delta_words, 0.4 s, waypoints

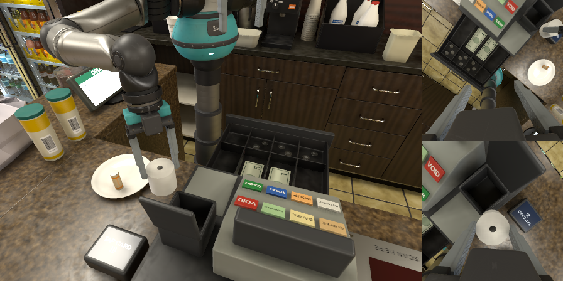R -113 375 365, 7 98 -17, -90 -1 -43, 59. L 65 146 580, 0 100 0, -90 0 -43, 80. Camera 628, -1 64 77, 100 1 0

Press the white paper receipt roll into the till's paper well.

R right 54 down 11 near 67 tipnear 1 cw 1 close 15 L right 0 tipaway 0
